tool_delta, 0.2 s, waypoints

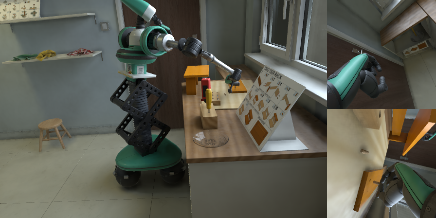R 461 493 1637, 64 54 55, -65 0 76, 0, tips 18 36 106, 19 54 108, 7 43 67, -10 41 60, -22 40 54. L 9 198 2313, -7 98 17, -96 -2 -28, 7, tips 17 -31 106, 18 -63 108, 7 -43 74, -10 -40 66, -21 -39 59. Base. Camera 1291, -3 36 93, 100 9 0

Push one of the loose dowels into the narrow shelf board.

R508501504500500500501t500502499i500498499m500500500r500499499l500500500 L501499500499500499501t500499500i500500500m500500500r500500500l500500500 B500500500
